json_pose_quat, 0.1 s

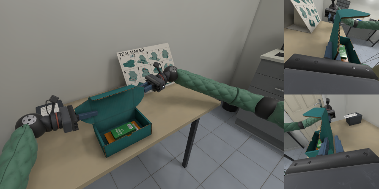R 906 22 147, -3 98 -18, 100 3 0, 20. L 884 256 128, 3 -98 -17, -100 -3 0, 3. Base. Camera 385 313 504, 73 -43 -54, -52 -85 -2
{"right": {"position": [0.906, 0.022, 0.147], "rotation": [0.460, -0.535, -0.550, -0.447], "gripper": 0.020}, "left": {"position": [0.884, 0.256, 0.128], "rotation": [0.449, 0.549, -0.533, 0.461], "gripper": 0.003}, "base": [0.000, 0.000, 0.000]}

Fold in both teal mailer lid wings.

{"right": {"position": [0.891, 0.026, 0.147], "rotation": [0.462, -0.532, -0.552, -0.445], "gripper": 0.056}, "left": {"rotation": [0.448, 0.551, -0.532, 0.462], "gripper": 0.000}}
